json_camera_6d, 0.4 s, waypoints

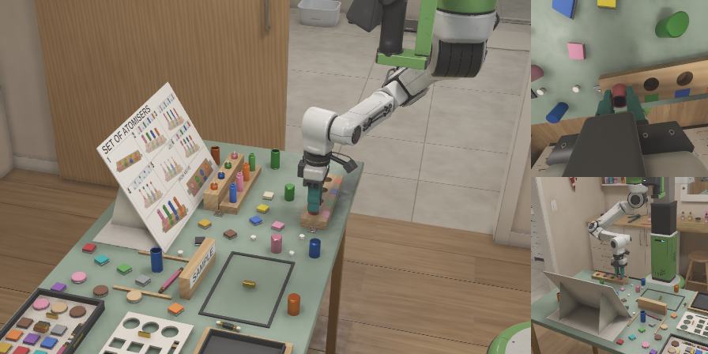R 126 68 1819, -2 87 49, 26 -47 84, 25. Base. Camera 1804, 2 -87 -49
{"arm": {"position": [0.126, 0.068, 1.819], "rotation": [-0.965, -0.146, 0.220, 0.263, -0.471, 0.842], "gripper": 0.025}, "base": [0.000, 0.000, 0.000]}

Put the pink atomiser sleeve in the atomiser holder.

{"arm": {"position": [0.126, 0.068, 1.819], "rotation": [-0.964, -0.146, 0.220, 0.263, -0.468, 0.844], "gripper": 0.037}, "base": [0.000, 0.000, 0.000]}
